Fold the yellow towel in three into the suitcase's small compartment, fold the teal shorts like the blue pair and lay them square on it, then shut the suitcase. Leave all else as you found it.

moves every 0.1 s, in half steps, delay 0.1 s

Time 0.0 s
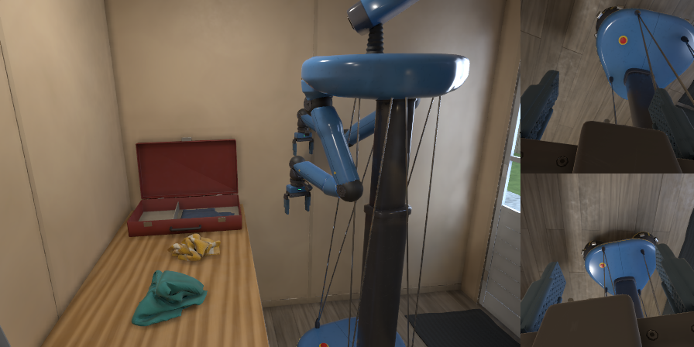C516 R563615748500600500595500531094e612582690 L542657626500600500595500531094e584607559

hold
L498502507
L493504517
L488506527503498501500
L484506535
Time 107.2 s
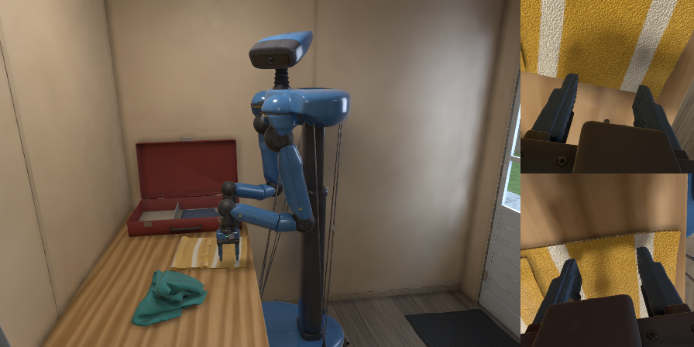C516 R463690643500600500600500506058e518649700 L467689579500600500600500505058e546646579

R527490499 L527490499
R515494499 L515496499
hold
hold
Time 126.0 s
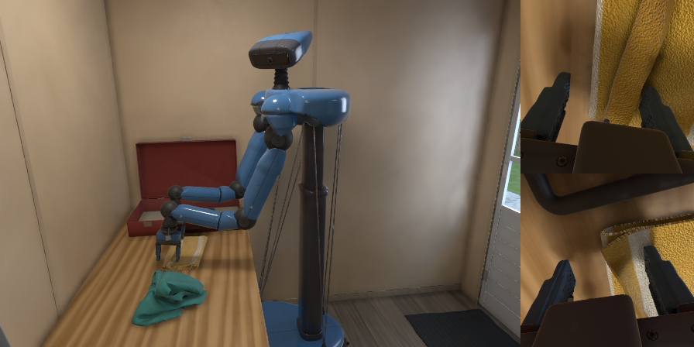C516 R391692637488599499599512503072e470642670 L397693584488599498599512502072e483644581

hold
hold
hold
hold
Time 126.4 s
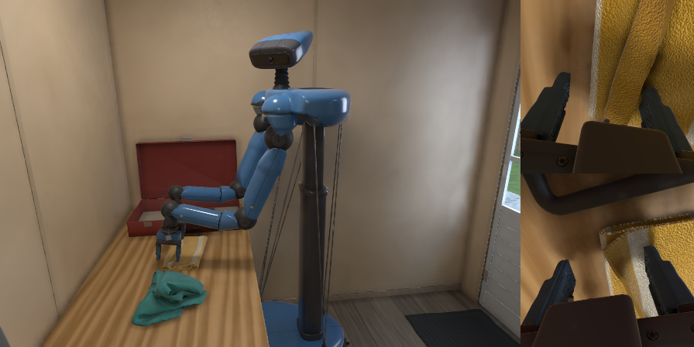C516 R391692637488599499599512503072e470642670 L397693584488599498599512502072e483644581

hold
R494500500 L492498501
R487500498 L483498499
R485498499 L481498500
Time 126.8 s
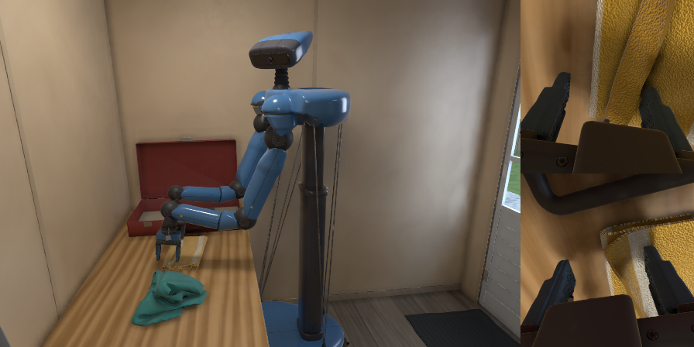C516 R390692637488599499599512503072e469641670 L396693584488599498599512502072e481643581

R483498499 L481498500
R483498499498502501500 L481498500
R485498501 L479496499501500502500
R485498501 L481496500
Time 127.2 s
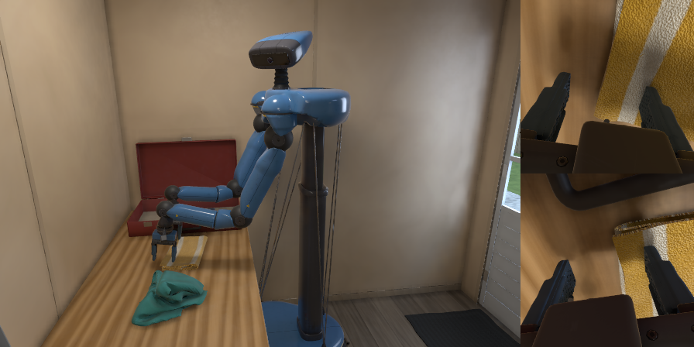C516 R386692637488599499599512502072e466640669 L391693584488599498599512502072e477641581

R487498498 L483496499
R491498499 L489498499
hold
hold
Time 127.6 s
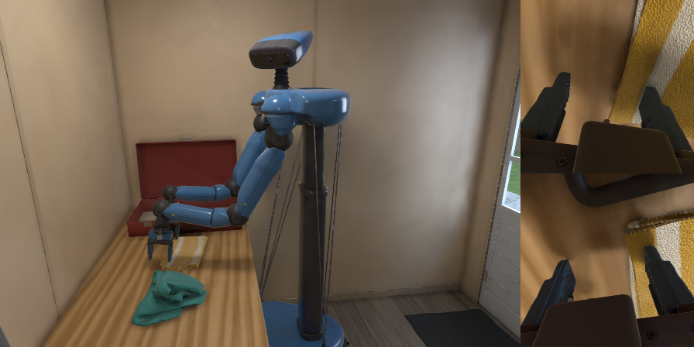C516 R384692637488599498599512502072e464639669 L388692584488599498599512502072e475640581

hold
hold
R503496497501500496474 L502496499501500496474
R506494492501500489500 L502492499501500491500
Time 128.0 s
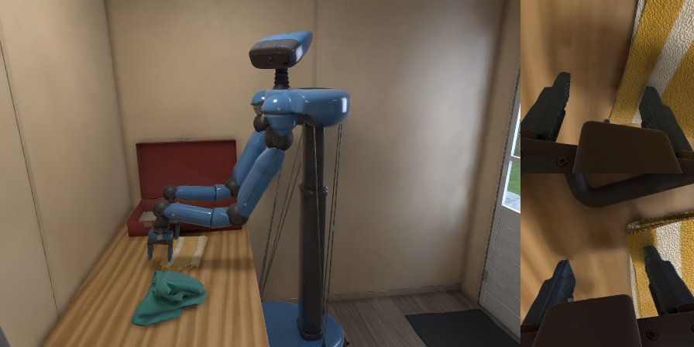C516 R384692637488599499599512502072e464639668 L388692584488599498599512502072e474640581

R509492489501498485500 L504492499501500485500
R513492487503498482500 L506492498502500480500
R515492487502500480500 L508492498504500480500
R515496489503500478500 L510496499503498478500
